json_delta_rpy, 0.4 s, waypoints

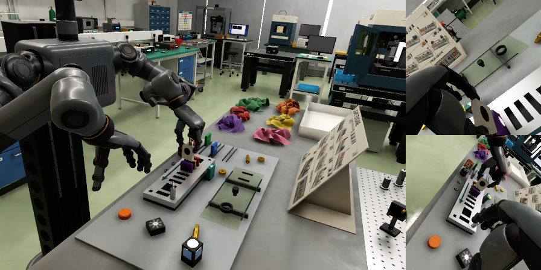R 485 -264 185, -1 -1 -100, 11 99 -1, 96, tips 17 -13 122, 29 106 123, 6 107 125, -18 107 121. L 497 62 129, 0 0 -100, -100 -2 0, 23, tips 17 -19 123, 26 -73 125, 6 -45 64, -14 -43 57. Base. Camera 888 -691 545, -38 83 -40, 89 44 7

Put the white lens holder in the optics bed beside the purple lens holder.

{"right": {"position": {"x": -0.3, "y": 0.2, "z": 0.2}, "rotation": {"roll": 0.1, "pitch": 0.0, "yaw": 0.0}, "thumb": {"thumb_x": -0.1, "thumb_y": 0.1, "thumb_z": 0.0}, "index": {"index_x": 0.0, "index_y": -0.1, "index_z": 0.0}, "middle": {"middle_x": 0.0, "middle_y": -0.1, "middle_z": 0.0}, "ring": {"ring_x": 0.0, "ring_y": -0.1, "ring_z": 0.0}}, "left": {"position": {"x": -1.3, "y": -29.9, "z": -27.3}, "rotation": {"roll": 0.0, "pitch": 0.0, "yaw": 8.5}, "grip": 0.08, "thumb": {"thumb_x": 3.7, "thumb_y": -19.2, "thumb_z": -4.1}, "index": {"index_x": -2.0, "index_y": 18.9, "index_z": -5.0}, "middle": {"middle_x": 0.0, "middle_y": 0.4, "middle_z": 0.3}, "ring": {"ring_x": 0.1, "ring_y": 0.4, "ring_z": 0.0}}}
